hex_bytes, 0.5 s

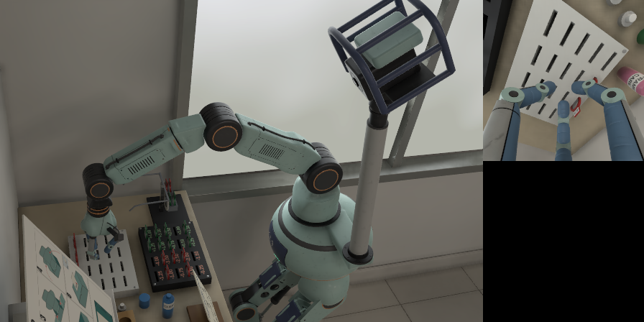R -247 1286 1224, 0 100 -1, -95 0 -30, 26, tips 0 -21 147, 18 11 146, -18 11 147. Base. Camera 1383, 8 60 80, 99 -12 0

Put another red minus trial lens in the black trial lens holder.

87BAD289C81C7FD800D02800800800800800800800800800800800800
